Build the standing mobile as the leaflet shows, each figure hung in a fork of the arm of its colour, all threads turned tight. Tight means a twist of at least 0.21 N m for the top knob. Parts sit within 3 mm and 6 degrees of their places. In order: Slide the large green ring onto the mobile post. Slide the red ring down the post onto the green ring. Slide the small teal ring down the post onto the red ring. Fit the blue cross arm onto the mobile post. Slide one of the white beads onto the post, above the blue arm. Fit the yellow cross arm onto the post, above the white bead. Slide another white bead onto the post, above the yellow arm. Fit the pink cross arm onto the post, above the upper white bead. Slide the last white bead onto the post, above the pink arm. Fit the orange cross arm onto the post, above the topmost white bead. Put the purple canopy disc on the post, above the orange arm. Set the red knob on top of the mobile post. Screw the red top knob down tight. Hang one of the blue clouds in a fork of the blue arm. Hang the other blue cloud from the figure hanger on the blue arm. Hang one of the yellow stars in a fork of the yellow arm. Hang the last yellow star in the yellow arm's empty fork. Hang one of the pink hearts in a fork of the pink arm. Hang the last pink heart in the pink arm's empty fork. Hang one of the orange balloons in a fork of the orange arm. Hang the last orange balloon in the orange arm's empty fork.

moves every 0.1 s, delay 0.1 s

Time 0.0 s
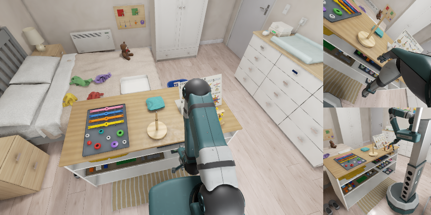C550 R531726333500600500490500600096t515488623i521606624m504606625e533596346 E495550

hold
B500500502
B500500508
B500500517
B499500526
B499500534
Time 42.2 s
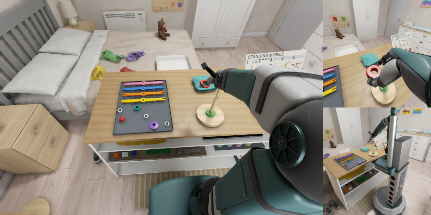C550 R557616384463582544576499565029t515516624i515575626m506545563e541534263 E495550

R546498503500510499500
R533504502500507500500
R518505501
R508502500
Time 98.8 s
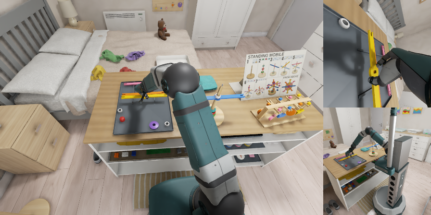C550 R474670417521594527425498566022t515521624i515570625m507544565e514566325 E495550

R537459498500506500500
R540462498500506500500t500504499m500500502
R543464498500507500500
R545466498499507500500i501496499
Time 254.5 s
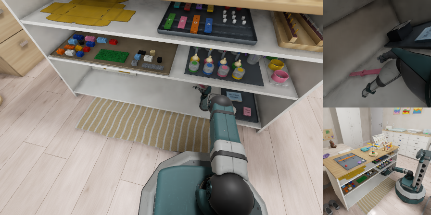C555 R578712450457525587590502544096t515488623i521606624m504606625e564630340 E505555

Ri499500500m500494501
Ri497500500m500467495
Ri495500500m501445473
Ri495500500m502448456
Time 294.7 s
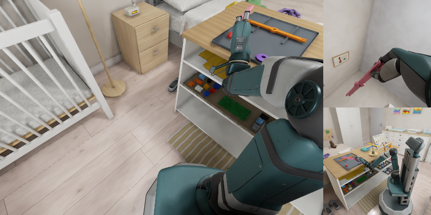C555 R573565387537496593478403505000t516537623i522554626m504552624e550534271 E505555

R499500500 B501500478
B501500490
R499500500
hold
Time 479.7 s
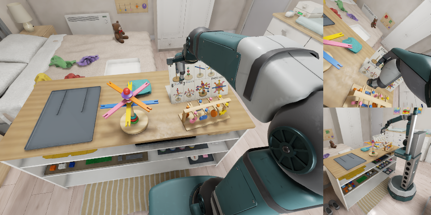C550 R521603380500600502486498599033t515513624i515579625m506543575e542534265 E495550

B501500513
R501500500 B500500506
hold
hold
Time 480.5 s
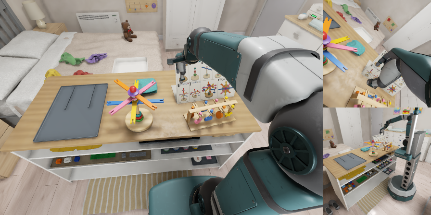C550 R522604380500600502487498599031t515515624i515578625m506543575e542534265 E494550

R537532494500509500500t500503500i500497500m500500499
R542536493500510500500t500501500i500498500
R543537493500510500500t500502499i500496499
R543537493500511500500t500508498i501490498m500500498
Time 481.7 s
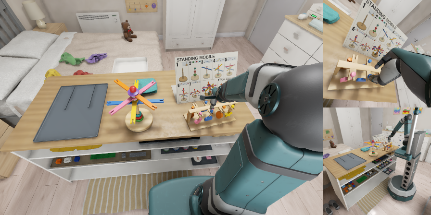C550 R567645373500600502527498596014t515527624i515567625m506543574e545536278 E495550

hold
hold
R501500500500500500500
R501501500
R500507503
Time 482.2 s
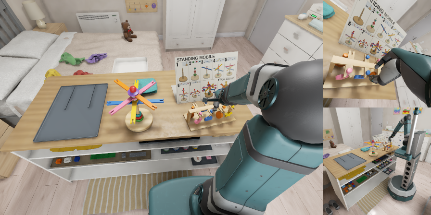C550 R570647372501600502529497596014t515526624i515567625m506543574e546536279 E495550

R500513505
R500517506
R500517505
R500515503
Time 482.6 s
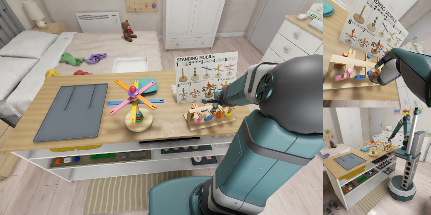C550 R570652373501600502529498596014t515526624i515567625m506543574e547537284 E494550

R500512502
R500507500
hold
hold
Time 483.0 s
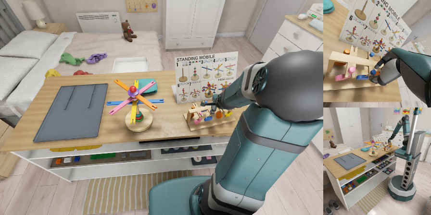C550 R571657374500600502529498596014t515526624i515567625m506543574e549538289 E495550

Rt500505500i500495500
hold
Ri500495500
Rt500504500i501495500
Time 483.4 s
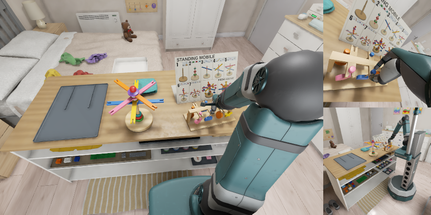C550 R571657374500600502529498596008t515530624i515563625m506543574e549538289 E494550

Rt500499500i501495500
Ri501495500
Ri500494500
Rt500504499i500497499
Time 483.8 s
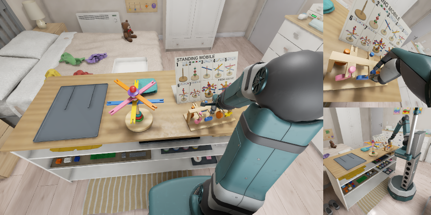C550 R571656374500600502529497596007t515529624i516558626m506543574e549538289 E494550

Rt500506499i500497498m500500497
Rt501507499i501496498
Rm500500497
Rm500500497
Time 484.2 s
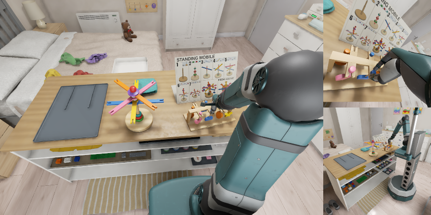C550 R571657374500600502529498596005t515531624i516557625m506543571e549538289 E495550

Rm500500497
hold
R500498501
R500496500
R500495500
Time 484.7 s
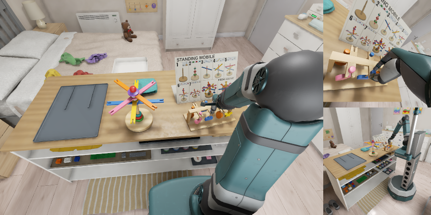C550 R571656374500600502529498596005t515531624i516557625m506544568e549538289 E494550

R500497498
R502499492
R504498485500502500500
R506491479500503500500
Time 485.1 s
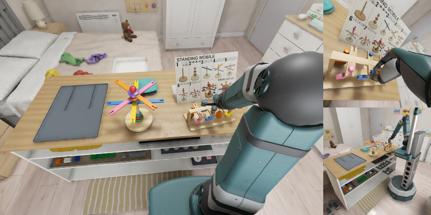C550 R571655372501600502529497596005t515531624i516557625m506544568e548538286 E495550

R508482476500504500500
R512471477500505500500
R515461481500505500500
R512457488499504500500
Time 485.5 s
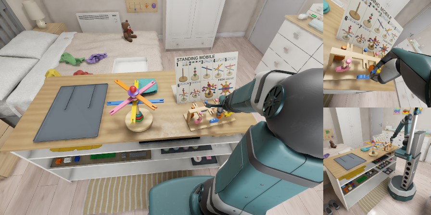C550 R575646363501600503536497593005t515531624i516557625m506544568e545535275 E495550

R505459496499501500500
R487462505500496500500
R469466511500491500500
R456470515500487500500
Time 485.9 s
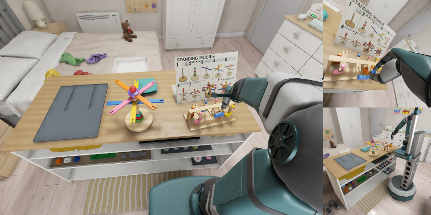C550 R573630363501600503534497594005t515531624i516557625m506544568e540535261 E494550

R451474518499485500500
R448477519500485500500
R445479520500485501500
R444481519500486501500
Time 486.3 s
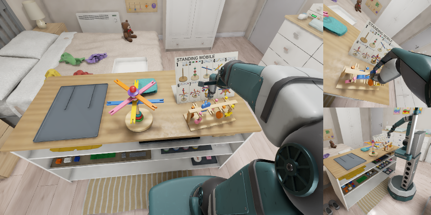C550 R554619369501600503515497599005t515531624i516557625m506544568e540535258 E494550

R443482520500486501500
R443483520500486501500
R443484520500486501500
R442484520500487501500
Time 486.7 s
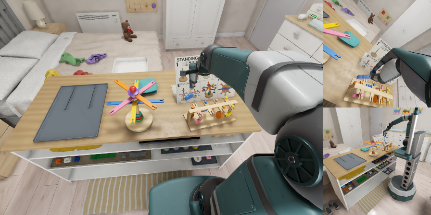C550 R533611377501600502495498600005t515531624i516557625m506544568e542534262 E494550

R442485519501487501500
R442486519500488501500
R443486519500489501500
R443486520500489501500
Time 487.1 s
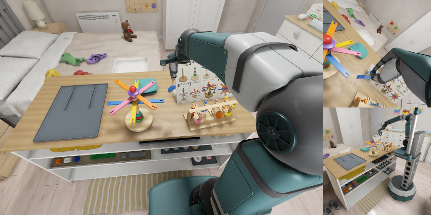C550 R511605385500600502478498597005t515531624i516557625m506544568e540535271 E494550

R442485519501490501500
R442486518501490501500
R443487518500491501500
R443488518500491500500
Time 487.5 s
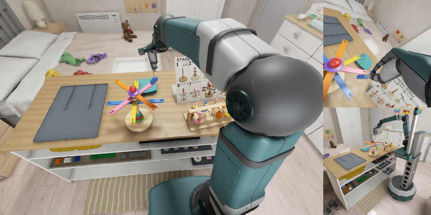C550 R489599393500600502464498593005t515531624i516557625m506544568e535536282 E495550

R442488517500491500500
R442490515501492501500
R442492513501492501500
R441494512500492501500
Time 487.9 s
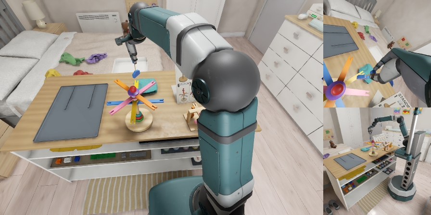C550 R466594400499600502453498588005t515531624i516557625m506544568e526541295 E495550

R441497511500492501500
R441501508500492501500
R442506503501492501500
R444514497501492501500
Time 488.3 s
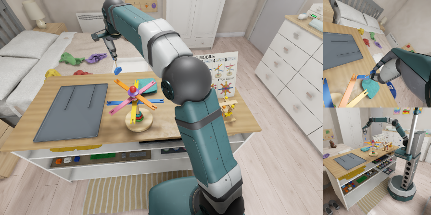C550 R443594404499600502444498583005t515531624i516557625m506544568e514551307 E494550

R449523490500493501500
R459533482500493501500
R469540475500494501500
R480544470500494501500
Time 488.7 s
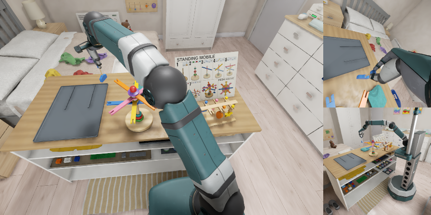C550 R424605399499600502436498576004t515531624i516557625m506544568e504559311 E495550

R486546468500495500500
R489547467500495500500
R490548467500495500500
R492546468500496500500
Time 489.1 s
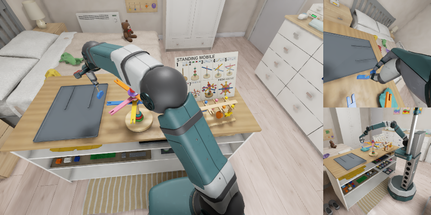C550 R418623386499600502430498571004t515531624i516557625m506544568e503556306 E494550

R496541472500497500500
R505529482
R512518492
R510508497500501500500
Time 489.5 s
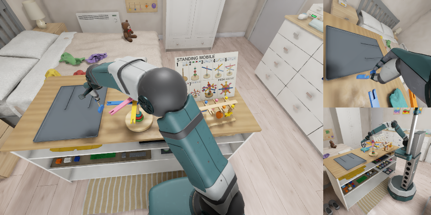C550 R418638377498600502427497569004t515531624i516557625m506544568e502554302 E495550

R504503499
hold
hold
R510499501500501500500
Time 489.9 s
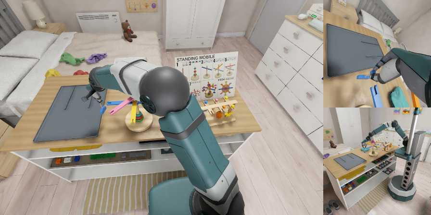C550 R420640377498600502428497569004t515531624i516557625m506544568e503553302 E495550

R519499501500503500500
R522499501500503500500
R519501501500503500500
R515501501
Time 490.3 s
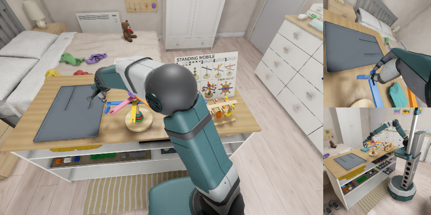C550 R426640377498600502430497571004t515531624i516557625m506544568e506551301 E494550

R514501501500502500500
R513500502
R511501502500502499500
R507501501
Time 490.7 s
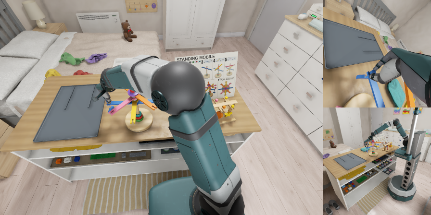C550 R432640378498600502432497573005t515531624i516557625m506544568e509549300 E494550

R503502500
R501502500500500500500
R500502500t500504499i500497499
Rt500501500i500499500
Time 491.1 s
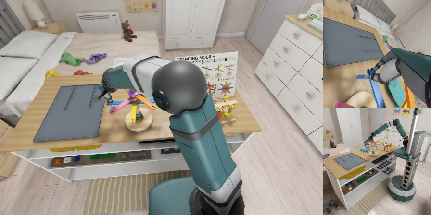C550 R433641378498600502432497574005t515531624i516557625m506544568e510549300 E494550

R500501500t500499500i500501500
Rt500497500i500503500
Rt500495500i500505500
Rt500494500i499509500m500500502
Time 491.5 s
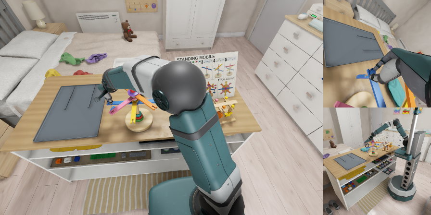C550 R433641378498600502432497574008t515529625i516559625m506544568e509549300 E494550

Rt500498500
Ri499504500m500501503
Rt500502500m500500502
Rm500500502
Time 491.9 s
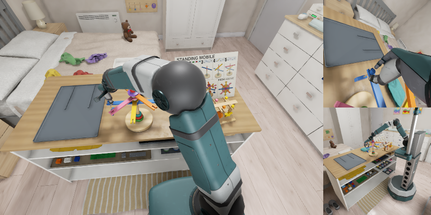C550 R433641378498600502432497574015t515526625i515567626m506544571e509549300 E494550

Rm500500502
Rm500500502
Rm500500502
hold
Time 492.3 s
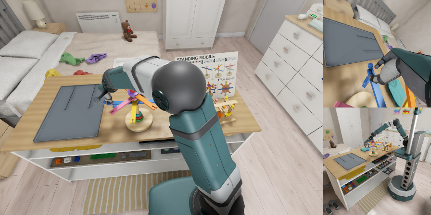C550 R433641378498600502432497574014t515527625i515567626m507544573e509549300 E494550

hold
hold
hold
hold
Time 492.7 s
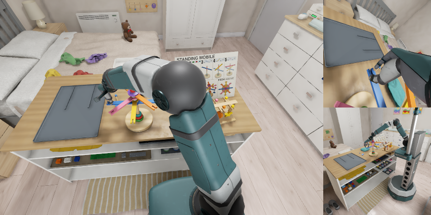C550 R433641378498600502432497574013t515527625i515567626m507544574e509549300 E494550

hold
hold
hold
hold
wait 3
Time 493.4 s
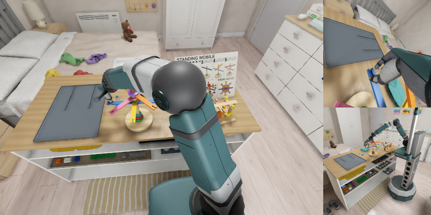C550 R433641378498600502432497574013t515527625i515567626m507544574e509549300 E494550

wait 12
R500488500
R502477501
R509468506500502500500
R518465513500504500500
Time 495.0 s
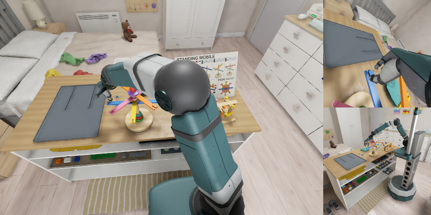C550 R434635378498600502433497574013t515527625i515567626m507544574e511548299 E495550

R527464521500506500500
R533465526500508500500
R539467528500509500500
R543472527500509500500
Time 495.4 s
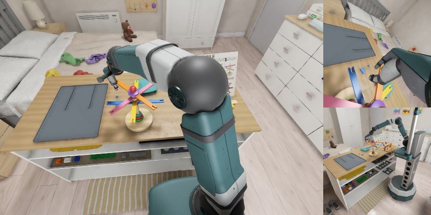C550 R445621387498600502440497580013t515527625i515567626m507544574e516545297 E494550

R548479523500509500500
R553487519500510500500
R557496514500510500500
R558504510500510500500
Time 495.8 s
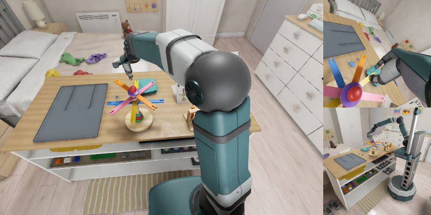C550 R464613395498600502452497587013t515527625i515567626m507544574e524542295 E495550

R558511506500510500500
R558515503500510499500
R558518501500510499500
R557520499500510500500
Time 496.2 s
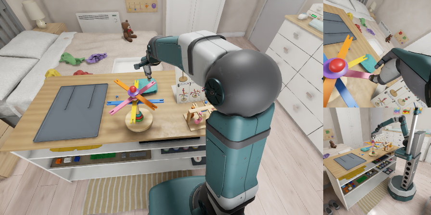C550 R487618397499600503465497593013t515527625i515567626m507544574e531539291 E495550

R556521498500511500500
R556521497500511500500
R556520497500511499500
R556520496500511499500
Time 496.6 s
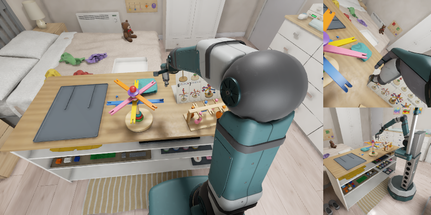C550 R509626396499600503479497598013t515527625i515567626m507544574e536538288 E495550

R556521496499511499500
R557522495500511499500
R557521495500512499500
R556521494500512500500
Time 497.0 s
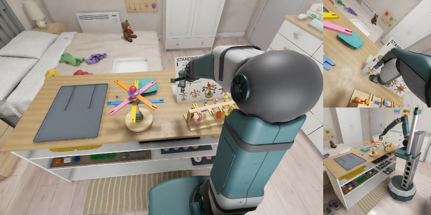C550 R531635394500600503495497600013t515527625i515567626m507544574e540538288 E494550

R556521494500512500500
R556522494500512499500
R555520494500512499500
R552519493500511499500
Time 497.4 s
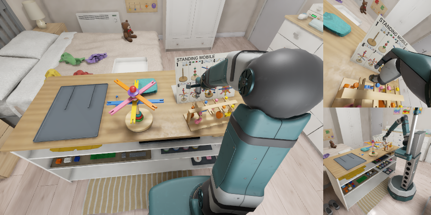C550 R552644391500600503512497599013t515527625i515567626m507544574e544538290 E495550

R541515494500509500500
R529511496500506500500
R516506498
R507502499500501499500
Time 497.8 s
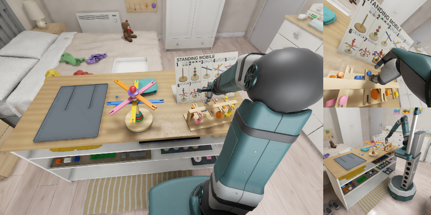C550 R567649389500600503523497597013t515527625i515567626m507544574e548540294 E495550

hold
hold
R498507503500499500500
R496514505
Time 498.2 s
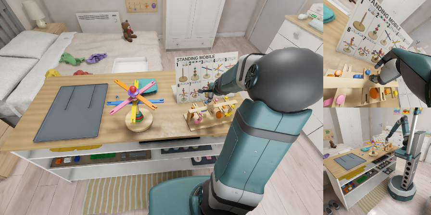C550 R568650389501600503523497597013t515527625i515567626m507544574e549540294 E495550

R495518505500499500500
R497515502500499500500
R499509500
hold
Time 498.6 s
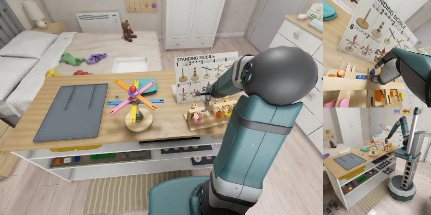C550 R566656391501600503522497598013t515527625i515567626m507544574e549542299 E495550

hold
R499500500t500506500i500494500
hold
Ri501494500
Rt500505500i501494500
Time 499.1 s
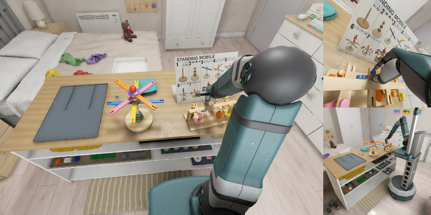C550 R566656391501600503522497598008t515531625i515563626m507544574e549542299 E494550

Rt500505500i501494500
Rt500501499i500497499
Rt500504498i500495498m500500498
Rm500500497
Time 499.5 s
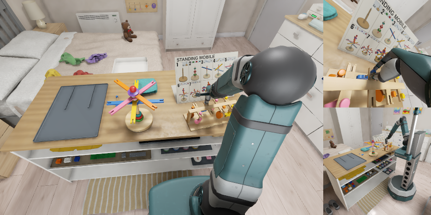C550 R566656391501600503522497598004t515533625i516560626m507544574e549542299 E495550

Rt501507499i501494499
Rm500500497
hold
Rm500500497
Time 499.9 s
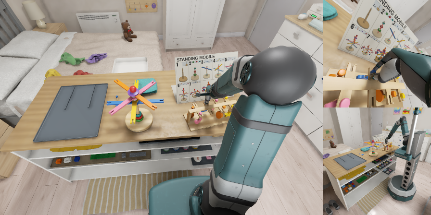C550 R566656391501600503522497598003t515533625i516559626m507544571e549542300 E495550

hold
hold
R500498500
R500496500
R500496501
